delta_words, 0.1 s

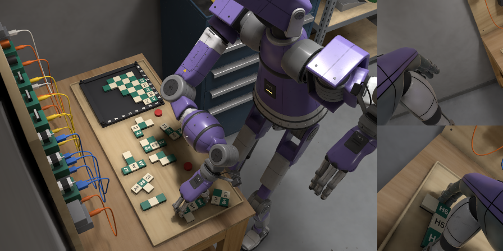R 43 1235 672, -1 100 0, -88 -1 -48, 79, tips 15 1 125, 24 94 126, 7 95 126, -10 40 61. L 347 826 538, 0 100 0, 76 0 65, 96, tips 15 12 123, 21 -106 124, 4 -106 125, -13 -107 122. Base. Camera 1260, 2 77 63, 100 -2 0

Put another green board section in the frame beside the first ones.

R up 14 close 15t501514500i499492501m500493500r500500498 L right 0
